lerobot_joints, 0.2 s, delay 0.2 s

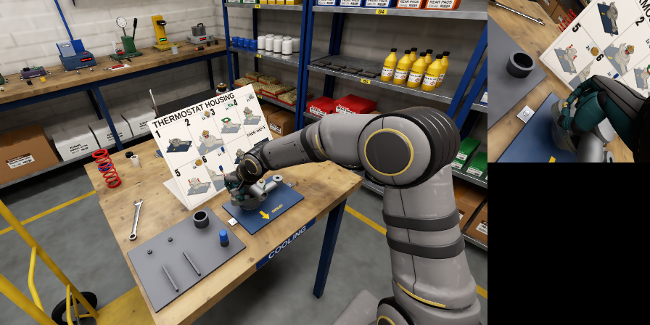R joints 30 24 26 106 -18 17 7, 556 -37 55, -1 0 -100, 100 -1 -1, 2, tips 14 28 90, 15 50 91, 6 37 59. Torso joints 513. Base. Camera 96 263 583, 65 -48 -59, -63 -78 -6
{"j1.pos": 29.7, "j2.pos": 23.7, "j3.pos": 26.2, "j4.pos": 105.9, "j5.pos": -18.0, "j6.pos": 17.1, "j7.pos": 7.3, "grip.pos": 3, "thumb_x.pos": 14.4, "thumb_y.pos": 28.5, "thumb_z.pos": 90.1, "index_x.pos": 15.2, "index_y.pos": 49.9, "index_z.pos": 91.4, "middle_x.pos": 5.6, "middle_y.pos": 36.6, "middle_z.pos": 59.0, "t1.pos": 512.5, "forward.pos": 0.0, "left.pos": 0.0, "turn_left.pos": 0.0}

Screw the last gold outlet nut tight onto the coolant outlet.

{"j1.pos": -6.8, "j2.pos": 22.2, "j3.pos": -6.7, "j4.pos": 105.0, "j5.pos": -39.8, "j6.pos": 26.3, "j7.pos": 64.5, "grip.pos": 0, "thumb_x.pos": 16.7, "thumb_y.pos": 42.7, "thumb_z.pos": 82.3, "index_x.pos": 18.5, "index_y.pos": 34.9, "index_z.pos": 82.5, "middle_x.pos": 5.6, "middle_y.pos": 36.6, "middle_z.pos": 56.0, "t1.pos": 511.8, "forward.pos": -0.1, "left.pos": -0.1, "turn_left.pos": 0.0}
